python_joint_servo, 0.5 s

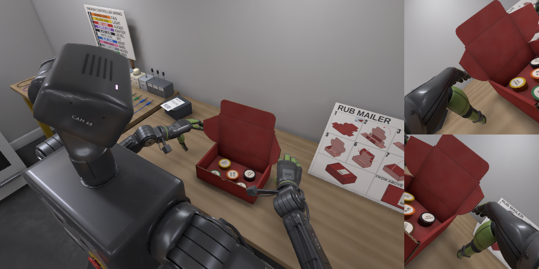R joints 15 55 -33 122 12 -35 45, 502 -199 119, 51 19 -84, 79 29 55, 96, tips 15 -12 123, 21 105 124, 4 106 125, -13 107 122, -28 104 103. L joints 4 34 -14 124 20 -45 17, 496 179 120, 52 -18 -83, -79 27 -55, 96, tips 15 12 123, 19 -104 124, 4 -107 126, -13 -107 122, -28 -103 103. Torso joints 426. Base. Camera -102 -349 797, 60 49 -64, 59 -80 -6
right.servo_j([0.265, 0.965, -0.581, 2.128, 0.209, -0.619, 0.793])
right.gripper.move(0.096)
right.move_thumb(0.015, -0.012, 0.123)
right.move_index(0.021, 0.105, 0.124)
right.move_middle(0.004, 0.106, 0.125)
right.move_ring(-0.013, 0.107, 0.122)
right.move_little(-0.028, 0.104, 0.103)
left.servo_j([0.073, 0.590, -0.253, 2.168, 0.349, -0.794, 0.300])
left.gripper.move(0.096)
left.move_thumb(0.015, 0.012, 0.123)
left.move_index(0.019, -0.104, 0.124)
left.move_middle(0.004, -0.107, 0.126)
left.move_ring(-0.013, -0.107, 0.122)
left.move_little(-0.028, -0.103, 0.103)
torso.move(0.426)
base.move(0.000, 0.000, 0.000)

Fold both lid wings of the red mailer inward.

right.servo_j([0.211, 0.876, -0.596, 2.247, 0.095, -0.756, 0.795])
right.move_index(0.026, 0.111, 0.122)
left.servo_j([0.024, 0.486, -0.314, 2.271, 0.199, -0.885, 0.315])
left.move_index(0.026, -0.109, 0.122)
left.move_middle(0.004, -0.106, 0.126)
left.move_little(-0.028, -0.104, 0.102)
